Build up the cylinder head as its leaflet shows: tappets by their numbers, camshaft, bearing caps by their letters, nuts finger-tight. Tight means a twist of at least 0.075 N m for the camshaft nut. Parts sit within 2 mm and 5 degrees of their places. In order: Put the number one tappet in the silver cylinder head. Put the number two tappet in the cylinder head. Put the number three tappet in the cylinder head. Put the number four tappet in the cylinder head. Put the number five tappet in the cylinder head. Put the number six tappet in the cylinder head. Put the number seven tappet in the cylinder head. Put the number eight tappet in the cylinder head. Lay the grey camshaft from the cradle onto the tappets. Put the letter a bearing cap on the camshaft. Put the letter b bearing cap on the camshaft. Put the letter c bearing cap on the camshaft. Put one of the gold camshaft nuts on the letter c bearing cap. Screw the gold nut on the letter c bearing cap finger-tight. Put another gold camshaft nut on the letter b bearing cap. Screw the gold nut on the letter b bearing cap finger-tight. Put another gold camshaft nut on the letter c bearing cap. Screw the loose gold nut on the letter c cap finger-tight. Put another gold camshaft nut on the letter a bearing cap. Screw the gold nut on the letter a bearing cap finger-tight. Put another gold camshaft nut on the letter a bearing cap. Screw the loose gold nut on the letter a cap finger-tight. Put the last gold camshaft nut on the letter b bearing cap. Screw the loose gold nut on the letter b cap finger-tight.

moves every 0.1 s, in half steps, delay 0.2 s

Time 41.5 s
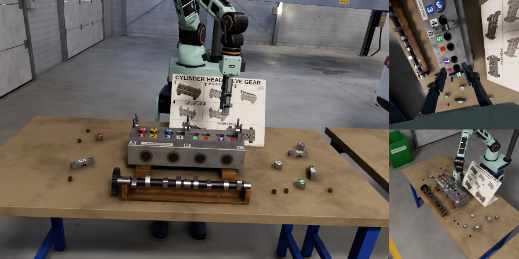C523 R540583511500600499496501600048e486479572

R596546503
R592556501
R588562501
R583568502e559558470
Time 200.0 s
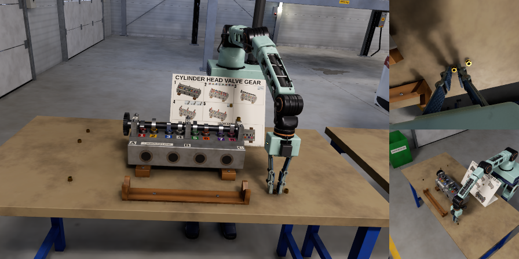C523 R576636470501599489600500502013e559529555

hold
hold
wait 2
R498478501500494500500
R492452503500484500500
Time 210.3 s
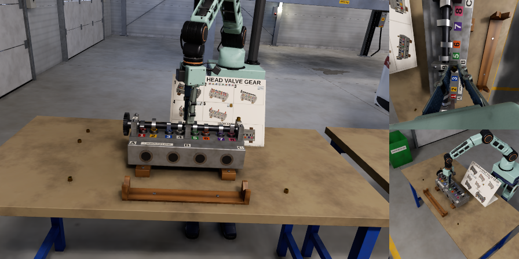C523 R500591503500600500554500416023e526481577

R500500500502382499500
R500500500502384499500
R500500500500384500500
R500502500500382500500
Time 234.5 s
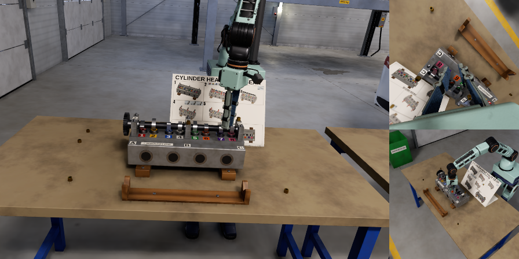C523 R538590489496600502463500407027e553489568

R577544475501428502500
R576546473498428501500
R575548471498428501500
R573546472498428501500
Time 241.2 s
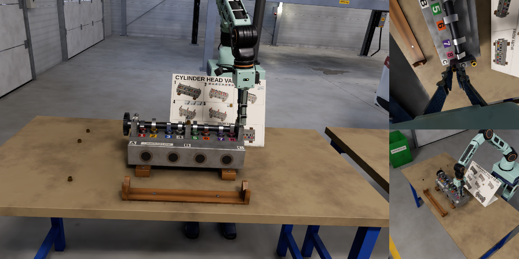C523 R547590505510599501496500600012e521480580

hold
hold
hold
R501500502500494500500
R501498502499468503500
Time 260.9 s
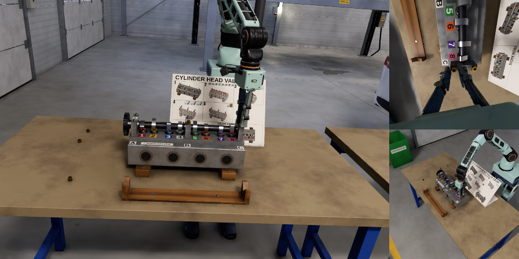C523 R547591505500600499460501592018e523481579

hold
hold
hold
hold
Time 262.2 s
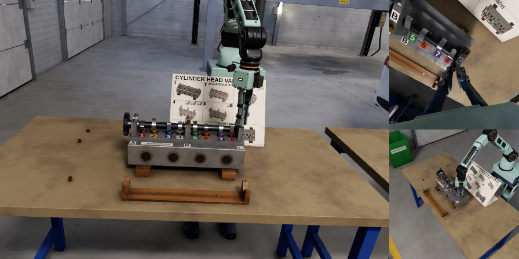C523 R547591505501600499577500564012e535476579

R500500500500618500500
R500500500500616500500
R500500500500618500500e529498500
R500500500501616502500
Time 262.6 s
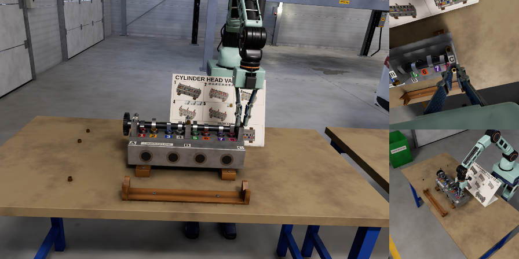C523 R547591505501600500598499482012e543475579

R500500500500616500500
R500500500500618500500
R500500500501618502500
R500500500501618502500
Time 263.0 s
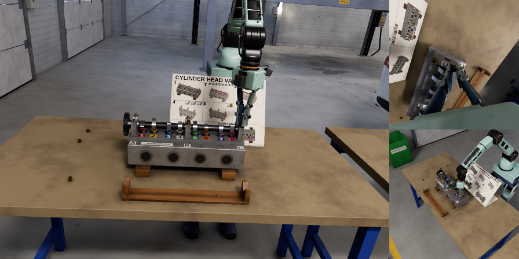C523 R547591505501600500550499413012e550475579

R500500500501618502500
R500500500500614500500
R500500500498616501500
R500500500501616502500
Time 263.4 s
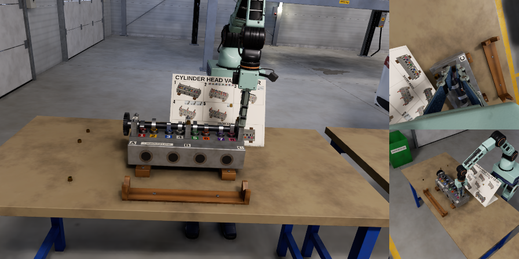C523 R547592505501600500466500406012e557476579

R500500500501618502500e532508498
R501500502501616502500
R501500502500610500510
R501498502500568500500
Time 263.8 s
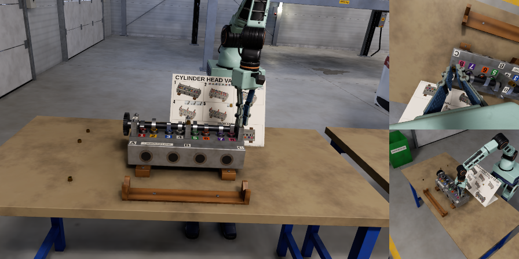C523 R547592505501600500403501477012e565477578

hold
R497500499
R499502498501492502500
R500500500501454502500
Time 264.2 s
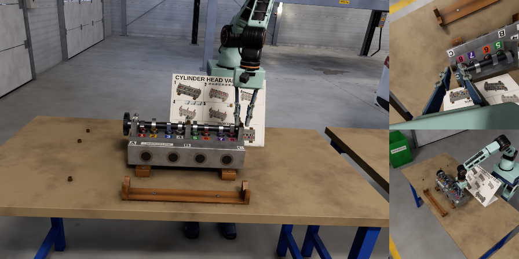C523 R547591505501600500400501507023e567478578

R501500502500412500500
R498500501499390498500
R500500500500388500500
R500500500500388500500
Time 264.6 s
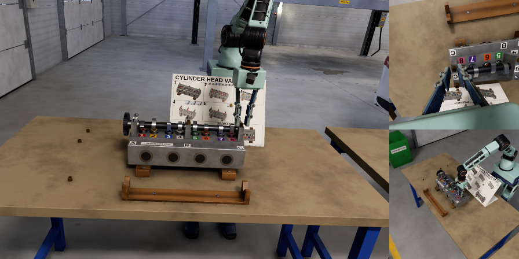C523 R547592505500600500407500464023e563477579

R500500500500388500500
R497500499500388500500
R500500500500390500500
R502500499500388500500
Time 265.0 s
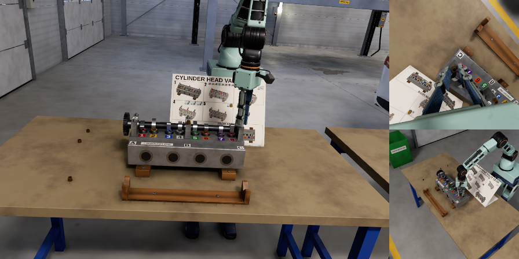C523 R547592505500600500465500406023e556475579

R500500500502388499500
R500500500502386499500
R500500500500388500500
R500500500499386498500e458500502
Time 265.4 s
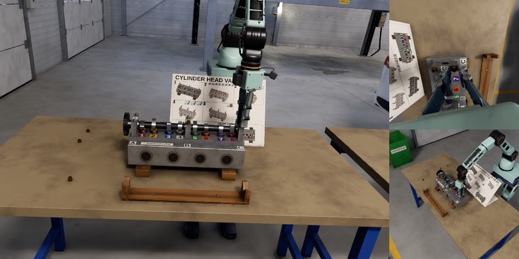C523 R547592505500600500554500416023e549475579

R500500500500386500500
R498500501500390500500
R501500502502390499500
R500500500502388499500
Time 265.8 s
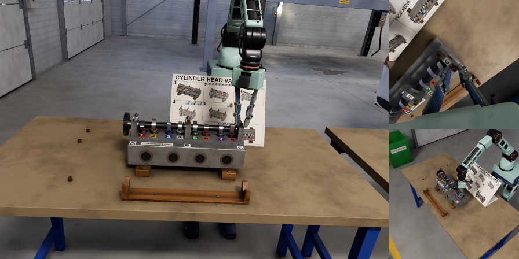C523 R547592505500600499597500475023e541475579

R499500498500386500500
R500502500500388500500
R501502502500396500485
R500500500500436500500
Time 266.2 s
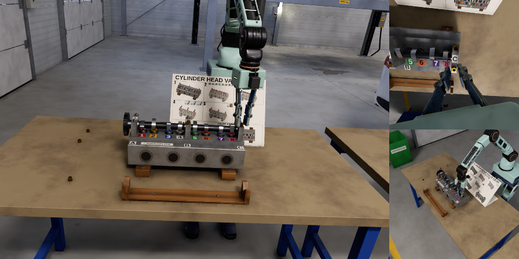C523 R547591505500600500583500556023e534476579

hold
hold
hold
hold
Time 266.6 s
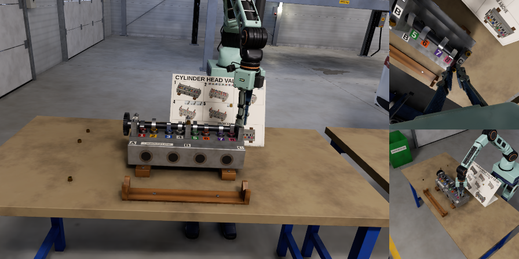C523 R547592505500600500555500583013e532477579

hold
hold
R500500500500546500500
R500500500500594500500
R500500500500614500500
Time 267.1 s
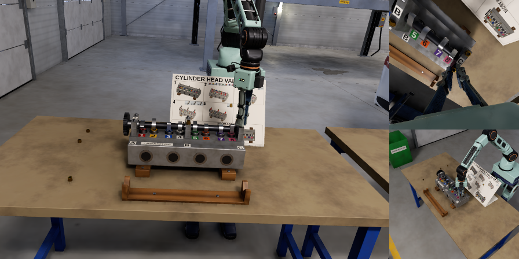C523 R547592505500600500566500575012e533477579

R500500500500614500500e527494501
R500500500500616500500
R500500500500614500500
R500500500500616500500
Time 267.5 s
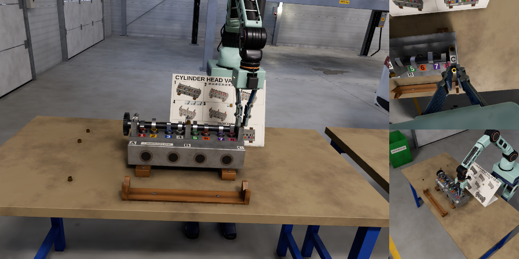C523 R547592505501600500600499500012e540475579

R500500500500616500500
R500500500500614500500
R500500500501616502500
R500500500501612502500
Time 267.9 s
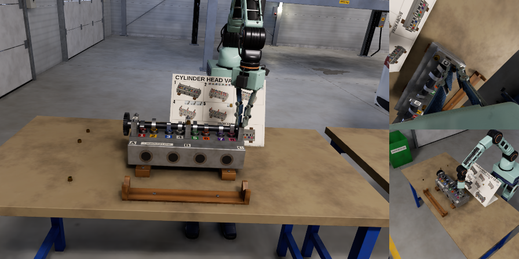C523 R547592505501600500564499423012e548475579

R500500500500616500500
R500500500500616500500
R500498500501612502500
R500498500501594502500
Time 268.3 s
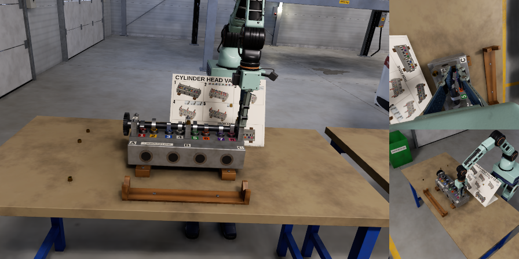C523 R547592505501600500485500401012e555475579

R500498500498574501500e517502500
R500498500498558501500
R500498500500550500500
R500498500500542500500
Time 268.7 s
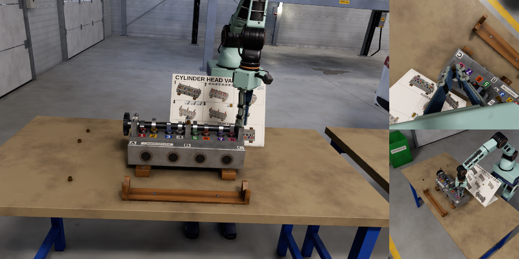C523 R547592505501600499433500426012e560476579

R500498500500534500500
R500498500500528500500
R500498500500524500500
R500498500500514500500
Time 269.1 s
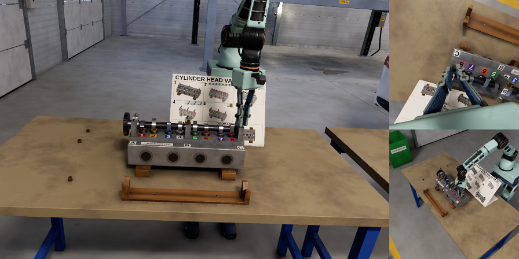C523 R547592505501600500414500449012e562477579

hold
hold
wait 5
R500498500500502500510
R500498500500500500505
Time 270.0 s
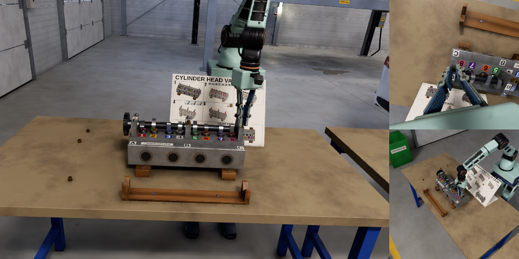C523 R547592505501600500412500452013e562477579

hold
hold
R501502502
hold
hold
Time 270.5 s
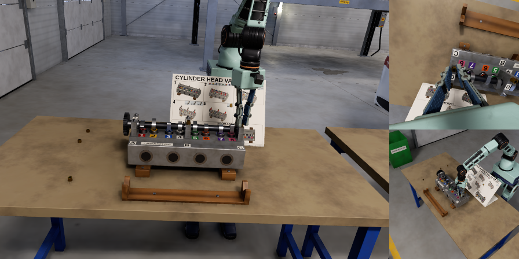C523 R547592505501600500412500452018e562477579

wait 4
R500502500
hold
hold
hold
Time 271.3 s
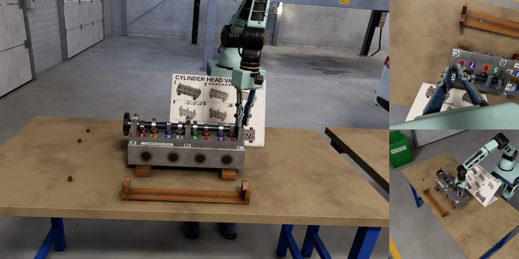C523 R547592505501600500412500452018e562477579

R500480500
R500462500
R500454500
R500460500
R500474500
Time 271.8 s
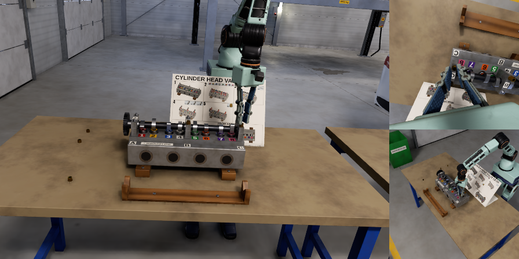C523 R548587505501600499412500452018e562474581

hold
hold
hold
hold
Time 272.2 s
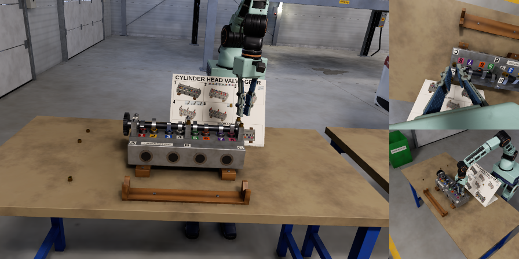C523 R548583505501600500412500452018e562473582

B500497500
B500494500
B500491500
B500489500
B500486500
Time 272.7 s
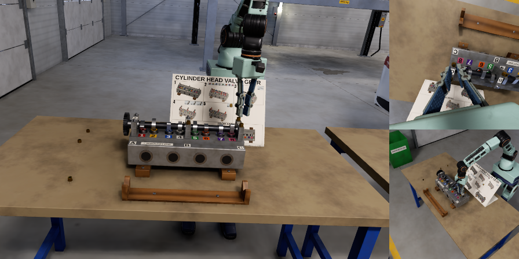C523 R546583505501600500412500452018e560473582

B500483500
B500479500
B500477500
B500475500
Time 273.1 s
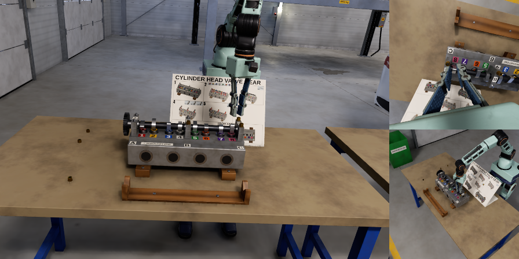C523 R538583504501600500412500452018e553473582

B500473500
B500471500
B500469500
B500467500
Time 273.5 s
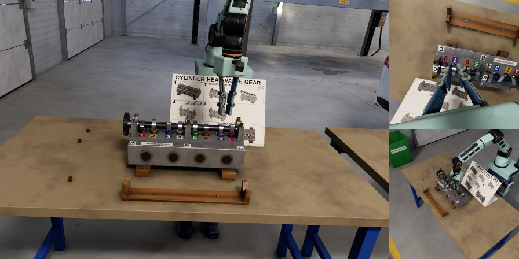C523 R528583504501600500412500452018e542473581

B500465499
B500464499
B500463500
B500462500
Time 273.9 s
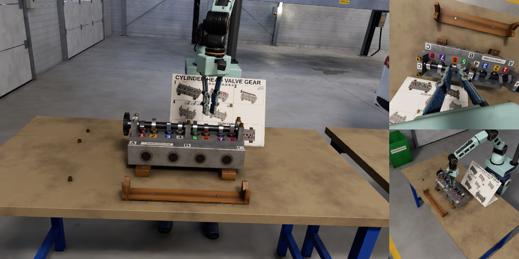C523 R512583503501600500412500452018e527473580

B500461500
B500460500
B500460500
B500460500
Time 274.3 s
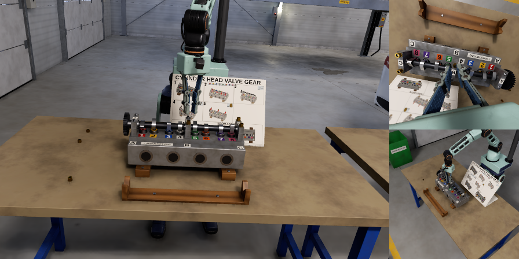C523 R495583502501600500412500452018e510473579

B500460500
B500460500
B500461499
B500462499
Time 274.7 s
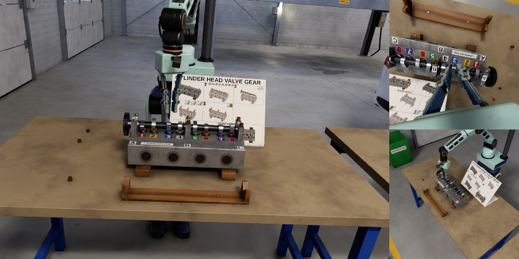C523 R480583501501600500412500452018e492473578

B500463500
B500464500
B500466500
B500467500
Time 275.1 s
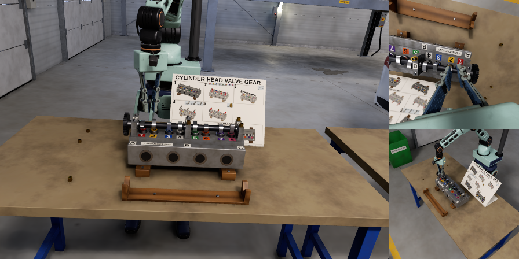C523 R461583500501600500412501452018e476473577

B500469500
B500471500
B500473500
B500475500
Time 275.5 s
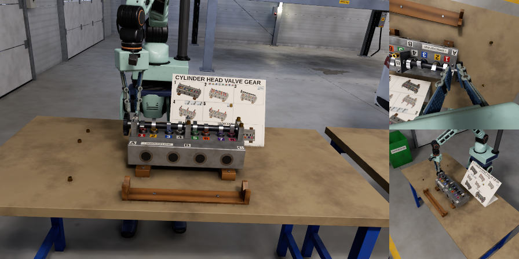C523 R447583500501600500412501452018e462473577

B500477500
B500480500
B500483500
B500486499
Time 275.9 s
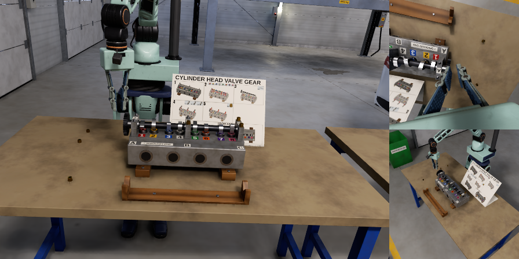C523 R438583499501600500412501452018e452473576

B500489499
B500491500
B500494501
hold
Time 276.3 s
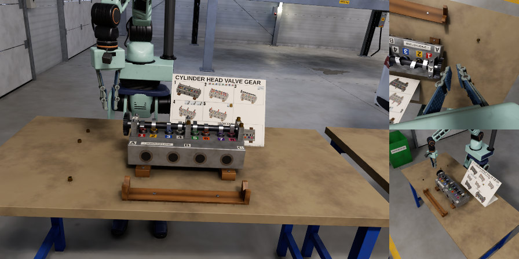C523 R432583499501600500412501452018e447473576

hold
hold
hold
hold
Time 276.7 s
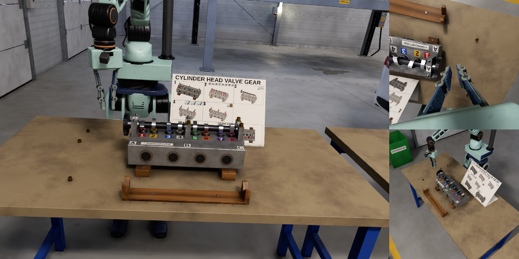C523 R432583499501600500412500452018e447473576

R491484490500474500509
R480472477500448500500
R468476466500432500500
R461490456500424500500
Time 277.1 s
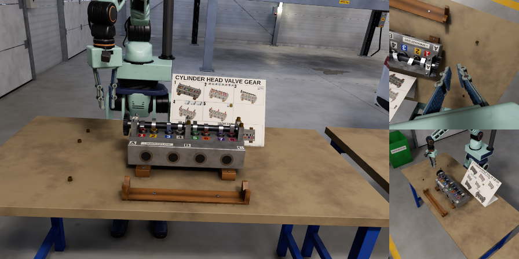C523 R430579496501600500423500436027e444473575

R460510455500422500500
R461526456500422500500
R466538460500422500500
R469546465500420500500
